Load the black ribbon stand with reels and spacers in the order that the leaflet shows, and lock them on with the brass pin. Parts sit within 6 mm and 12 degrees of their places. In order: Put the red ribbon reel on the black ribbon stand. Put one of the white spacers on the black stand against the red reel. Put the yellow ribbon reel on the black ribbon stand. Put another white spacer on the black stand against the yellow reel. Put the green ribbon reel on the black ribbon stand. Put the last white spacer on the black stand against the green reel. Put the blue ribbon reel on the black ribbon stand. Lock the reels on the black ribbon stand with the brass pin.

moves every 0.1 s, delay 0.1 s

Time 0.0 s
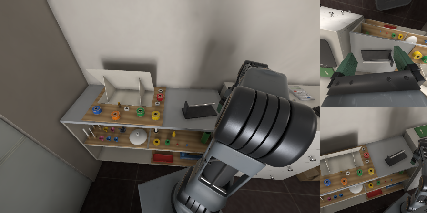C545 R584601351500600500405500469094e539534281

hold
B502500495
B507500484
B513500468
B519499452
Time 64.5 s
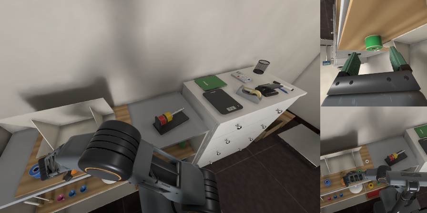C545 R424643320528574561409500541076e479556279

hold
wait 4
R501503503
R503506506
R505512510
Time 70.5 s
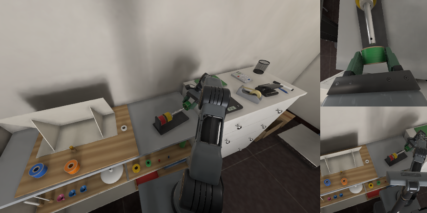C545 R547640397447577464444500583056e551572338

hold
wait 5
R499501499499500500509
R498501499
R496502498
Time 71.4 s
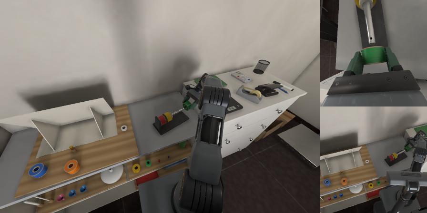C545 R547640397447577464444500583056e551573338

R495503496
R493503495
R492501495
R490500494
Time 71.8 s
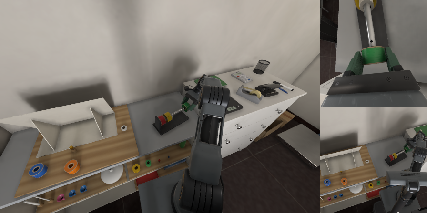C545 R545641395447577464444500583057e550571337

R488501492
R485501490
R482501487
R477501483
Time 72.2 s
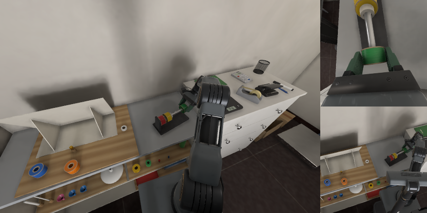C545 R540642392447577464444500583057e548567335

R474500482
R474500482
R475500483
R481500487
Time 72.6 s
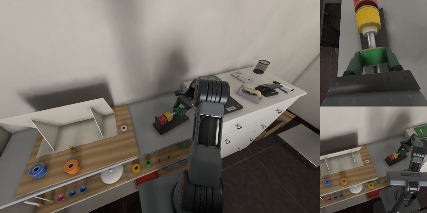C545 R529642385447577464444500583057e543560331

R487500491
R493500495
R497500497500499501514
R499500498
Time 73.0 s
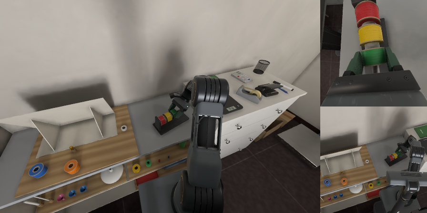C545 R522642380447577464444500583057e540557328

R499500499500500500500
hold
hold
R501500500
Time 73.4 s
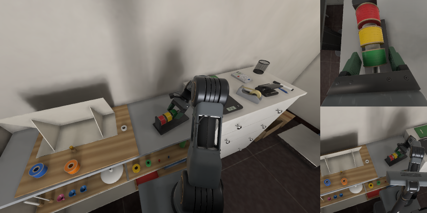C545 R522642380447577464444500583071e540557328

hold
hold
hold
R501495501
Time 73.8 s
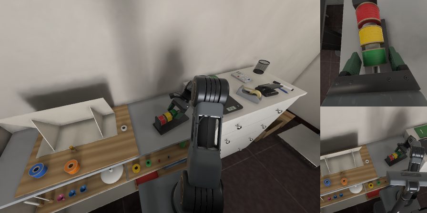C545 R522642380447577464444500583071e540557328

R502490501
R502484501
R501480501501499499500
R497479499503498497500
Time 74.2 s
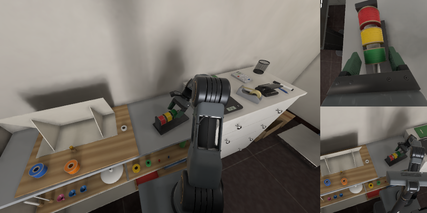C545 R523637381447577464444500583071e540554325

R491481496506497496500
R484486493509496494500
R478490491511495492500
R473492490512494491500
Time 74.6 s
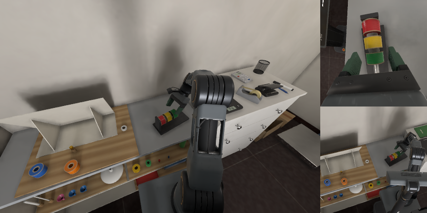C545 R519630379453583469440496580071e537549319

R470493489513493490497
R468494490514493490509
R468494491514494490500
R467496492514494490500
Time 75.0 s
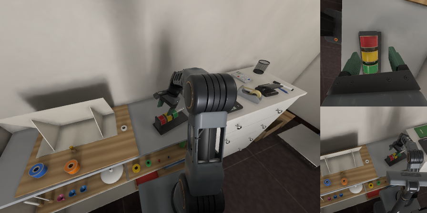C545 R505627374471594485430490571068e528541305

R467498492514493490497
R466501491513493490500
R467504490513494490500
R467507490514494490500
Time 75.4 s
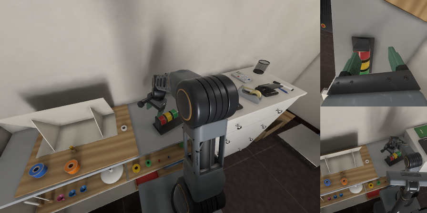C545 R492626371485599501423488562070e524538299

R467509490514493490500
R467511490514493490497
R467512490514493490500
R467513490514494490497
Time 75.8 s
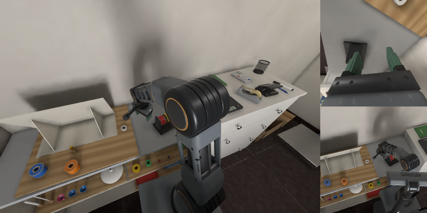C545 R477630366499598521415488552062e518538295

R467514490513494490500
R466514490513493490497
R465514491514493491500
R466514492514494491497
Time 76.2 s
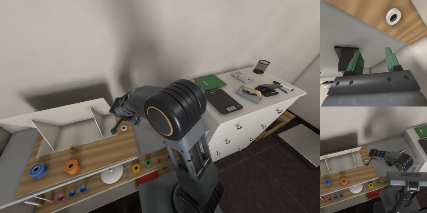C545 R460637361511589544408493539056e505542295

R467512493513494491500
R471510494511495492500
R477508495509496494500
R484506497506497496500
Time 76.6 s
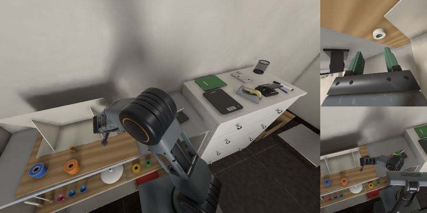C545 R448642358517579559405498531053e495547295

R490503499503498498500
R495501500501499499504
R498501499
hold
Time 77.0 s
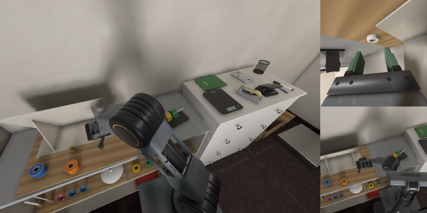C545 R443643357519574564404500528053e490550295

R500500500
R500500500501500500497
R500500500
hold
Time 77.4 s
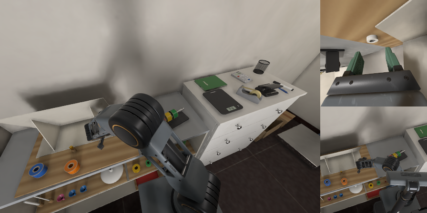C545 R442644357519574565404500528057e490551295

R500499501500500500496
hold
R500500500
hold
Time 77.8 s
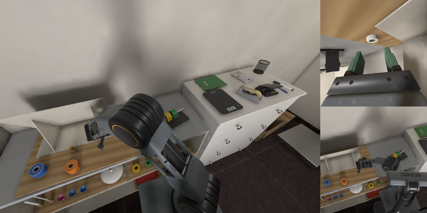C545 R442643357519574565404500528053e490551295

hold
R500500500500500500504
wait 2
R501503503
R503507506499500500497
R504512510
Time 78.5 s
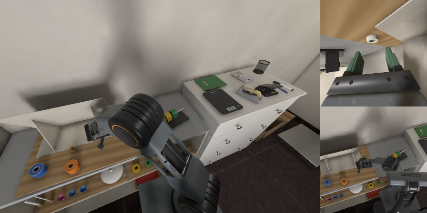C545 R442644357519574565404500528057e490551295

R505515514
R505517515
R505516514
R504513511
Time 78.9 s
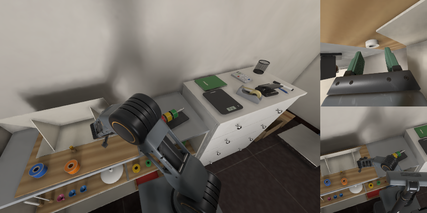C545 R444650363519575564404500528054e488554299

R502509508501499500478
R501505505
R501503502500500500500
R501501501
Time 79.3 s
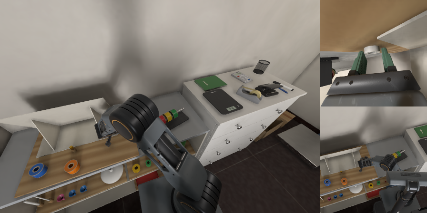C545 R445655367519574565404500528036e486557302

R501501500500500500494
hold
R500501500
hold
R501499501
R502496502499501500500
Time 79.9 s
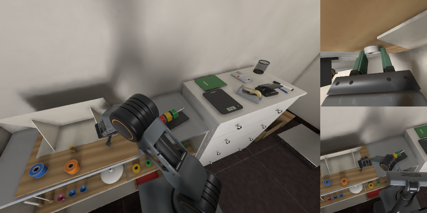C545 R446654367519574565404500528035e487557302

R507492506498501502500
R513490511496502503500
R521490517494504505500
R527490522492505506500
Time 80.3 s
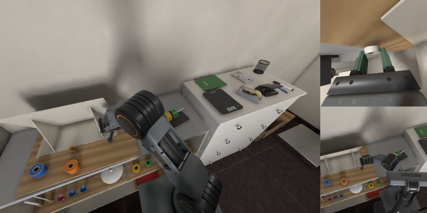C545 R450651371518577561405498530035e490555303

R533490526489506508500
R538490528488506509500
R541490527488507509500
R542489523487507509500
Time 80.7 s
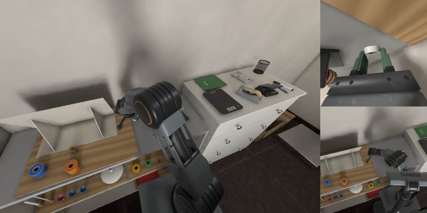C545 R465647382513588546408493539035e500550308

R544489519487507510500
R545489517487507510500
R545490516487508509500
R546491516486508509500
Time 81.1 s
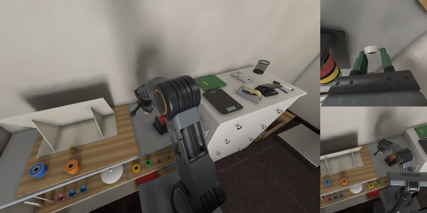C545 R484642391503596526415488551035e512548312

R546493516486507510500
R546493517487507510500
R546494518487507510500
R546495518487507510500
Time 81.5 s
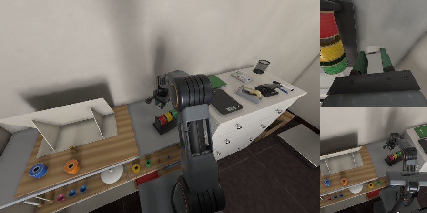C545 R507638399488599504424488564035e525551322

R546496517487507509500
R546496515487507509500
R547497510487507509500
R547500505487507509500
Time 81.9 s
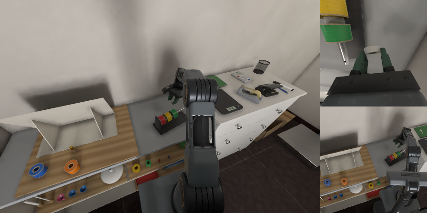C545 R525637405475596488432492573035e533558330

R542504497488507509500
R536508490489507508500
R528510485491505506500
R520510483493504505500
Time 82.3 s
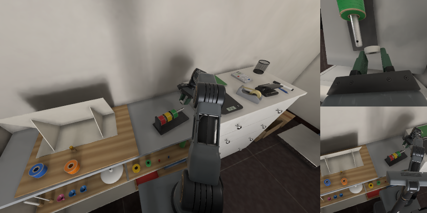C545 R543639403462589475441497581035e545567336

R511509486495503504500
R506506491497501502500
R502504494498500500500
R501502497499500500500
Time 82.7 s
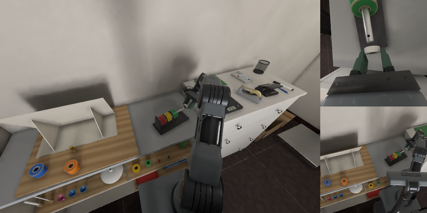C545 R548643398457585470444500583035e549568336

hold
hold
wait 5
R499501499500500500509
R498501499
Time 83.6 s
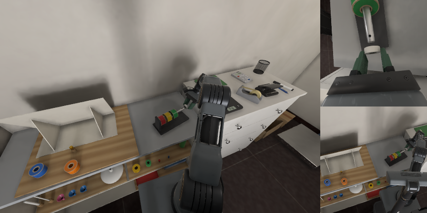C545 R548643397456585470444500583035e549568336

R496502498
R495503496
R493503495
R490501493
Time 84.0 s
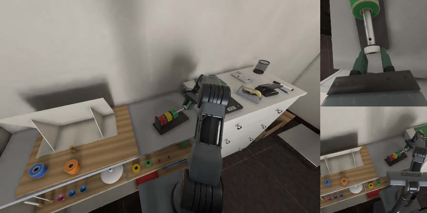C545 R546644396456585470444500583035e549567335

R485501490
R480501487500500500509
R477501485
R476500484
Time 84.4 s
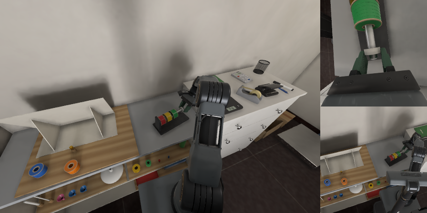C545 R539644391456585470444500583036e546563333

R480500486
R486500490
R492500495
R496500497500500500514
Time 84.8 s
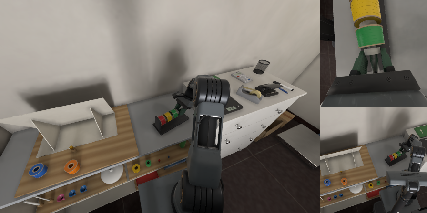C545 R531645386456585470444500583036e542558329

R499499499500500500512
hold
R500500500
hold
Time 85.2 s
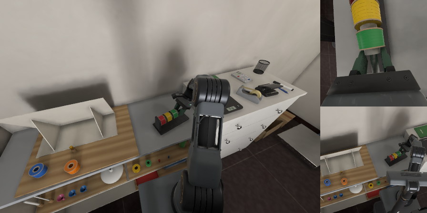C545 R530644386456585470444500583041e541557328

hold
hold
hold
R501495500
R502490501
